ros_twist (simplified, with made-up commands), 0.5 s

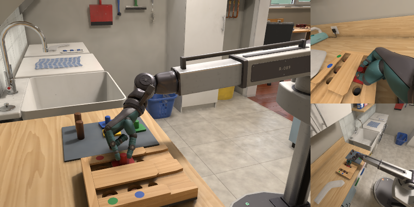R 815 191 942, -8 70 -71, 99 12 0, 0, tips 16 34 122, 16 63 122, 7 32 70, -8 29 64, -17 31 56. Base. Camera 874 807 1339, -21 -90 -38, -97 23 0

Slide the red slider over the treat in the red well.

twist: {linear: {x: 0.103, y: 0.012, z: 0.000}, angular: {x: 0.00, y: 0.00, z: 0.00}}
gripper: {position: 0.000}
thumb: {thumb_x: 0.000, thumb_y: 0.000, thumb_z: 0.000}
index: {index_x: 0.000, index_y: 0.000, index_z: 0.000}
middle: {middle_x: 0.000, middle_y: 0.000, middle_z: 0.000}
ring: {ring_x: 0.000, ring_y: 0.000, ring_z: 0.000}
little: {little_x: 0.000, little_y: 0.000, little_z: 0.000}
cmd_vel: {linear: {x: 0.000, y: 0.000}, angular: {z: 0.000}}
